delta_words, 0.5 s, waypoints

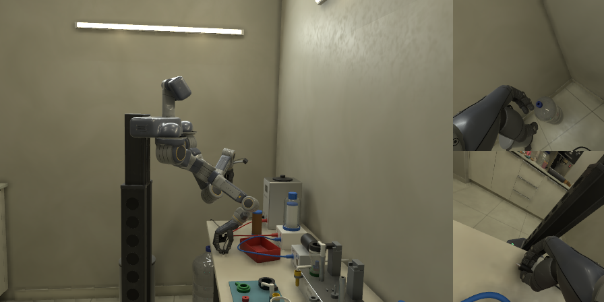R -3 607 1584, -2 99 -12, -100 -2 6, 11, tips 15 32 124, 24 57 125, 6 58 124, -10 40 65, -21 40 58. L 29 448 2215, 0 100 -1, 2 -1 -100, 24, tips 15 -27 125, 24 -66 125, 6 -66 125, -10 -40 66, -21 -39 59. Base. Camera 622, 0 10 99, 100 -2 0

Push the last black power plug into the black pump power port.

R left 1 up 2 away 1 tipaway 0 close 11t503530488i497485494m499488495r500500494l501501497 L right 0 tipaway 0 close 1t500500500i500500500m500500500r500499500l500500500 B500500500
